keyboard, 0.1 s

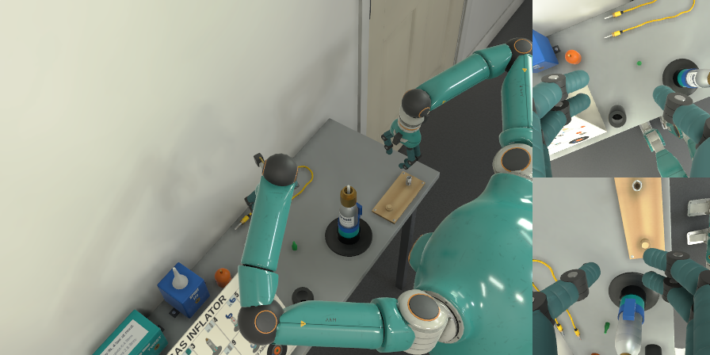R 216 1436 1125, -13 99 7, 68 15 -72, 37, tips 0 -27 146, 12 27 146, -12 27 146. L -123 1245 870, -17 92 35, 89 0 45, 56, tips 0 37 146, 12 -36 146, -12 -36 147. Base. Camera 1637, -9 80 60, 99 11 0

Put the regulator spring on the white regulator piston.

R> d9 f22 w8 k1 q1 l1 x1
